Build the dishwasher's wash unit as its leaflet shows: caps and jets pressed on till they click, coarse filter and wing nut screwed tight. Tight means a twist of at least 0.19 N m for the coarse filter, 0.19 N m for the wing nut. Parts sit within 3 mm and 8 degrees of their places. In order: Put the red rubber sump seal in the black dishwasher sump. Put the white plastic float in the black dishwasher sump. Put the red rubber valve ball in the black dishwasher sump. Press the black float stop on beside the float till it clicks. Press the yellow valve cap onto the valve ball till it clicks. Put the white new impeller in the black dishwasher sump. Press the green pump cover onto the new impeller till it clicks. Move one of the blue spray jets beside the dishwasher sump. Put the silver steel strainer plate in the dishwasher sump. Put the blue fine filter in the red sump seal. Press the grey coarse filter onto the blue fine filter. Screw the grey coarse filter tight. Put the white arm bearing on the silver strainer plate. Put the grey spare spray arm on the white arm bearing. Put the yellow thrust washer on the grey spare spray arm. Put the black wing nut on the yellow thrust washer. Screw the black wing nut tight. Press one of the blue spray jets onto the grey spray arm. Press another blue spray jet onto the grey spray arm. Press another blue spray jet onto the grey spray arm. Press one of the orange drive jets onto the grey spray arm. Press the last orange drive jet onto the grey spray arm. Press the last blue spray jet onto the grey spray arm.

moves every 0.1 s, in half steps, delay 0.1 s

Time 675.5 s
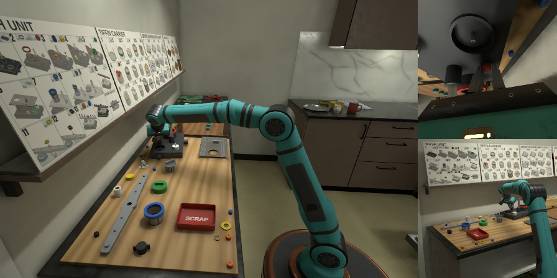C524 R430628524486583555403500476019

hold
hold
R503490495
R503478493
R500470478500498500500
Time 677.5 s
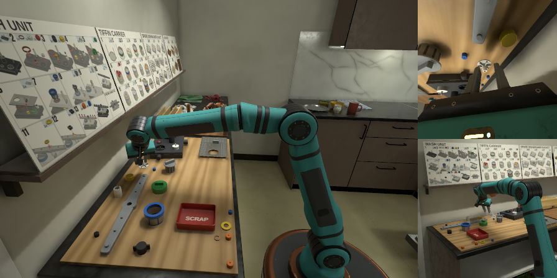C524 R423626457478587545410500456030

R490498355493486497500
R490498355493486497500
R488500356493486497500
R488504356495486497500
R486508356495486497500
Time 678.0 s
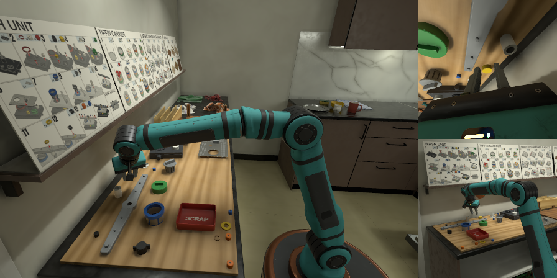C524 R420626428476589539415500447030

R486512356495488497500
R486512356493488497500
R488510356494486499500
R490508357496486499500
R491510359496486499500
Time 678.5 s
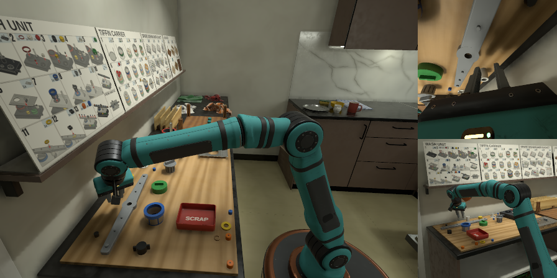C524 R417629399474590534420500440030

R491510370495486497500
R490508390495488497500
R493508418495492497500
R495508450
R497506474
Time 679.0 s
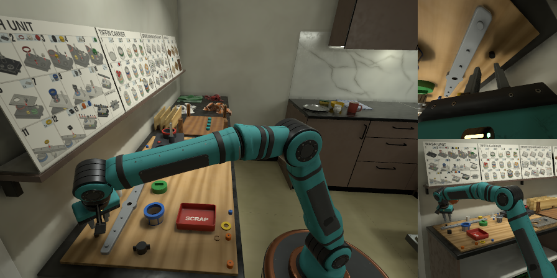C524 R414631374473592530426500433030

R500504490
hold
R502502500
hold
hold
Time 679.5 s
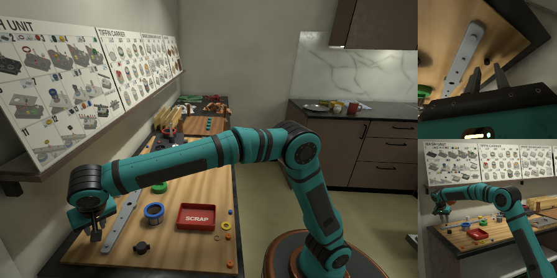C524 R414633370473592529426500432030

hold
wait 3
R501496506
hold
R501496506
hold
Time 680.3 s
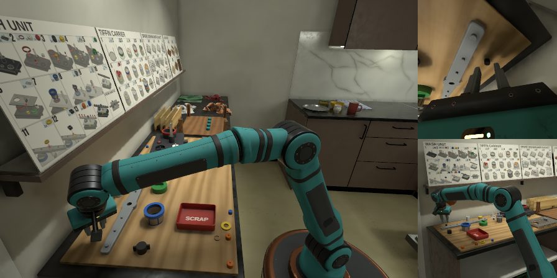C524 R414633370474592529426500432030

hold
R499506506
R496516511
R492526514
R490530514
R492526512
